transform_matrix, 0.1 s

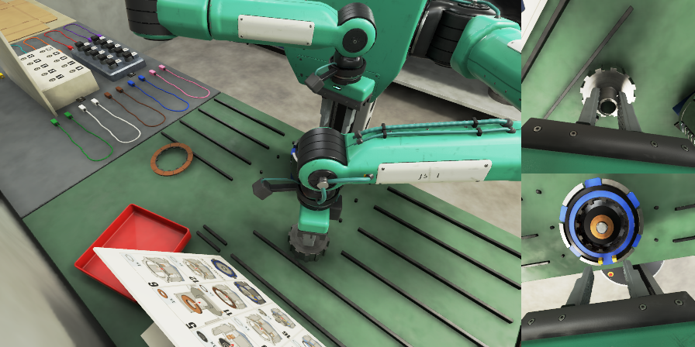R 342 79 983, 0 0 -100, -17 -99 0, 44. L 580 131 899, 0 0 -100, -94 -35 0, 26. Base. Camera 877 215 1418, -56 -36 -75, -51 86 -3
right matrix: 0.986 -0.168 -0.002 0.342 -0.168 -0.986 -0.002 0.079 -0.002 0.002 -1.000 0.983; gripper: 0.044
left matrix: 0.348 -0.937 0.003 0.580 -0.937 -0.348 0.000 0.131 0.001 -0.003 -1.000 0.899; gripper: 0.026
base: 0.000 0.000 0.000

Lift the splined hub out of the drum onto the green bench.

right matrix: 0.985 -0.175 -0.002 0.342 -0.175 -0.985 -0.003 0.080 -0.002 0.004 -1.000 0.960
left matrix: 0.348 -0.937 0.005 0.580 -0.937 -0.348 -0.002 0.131 0.003 -0.004 -1.000 0.900; gripper: 0.000
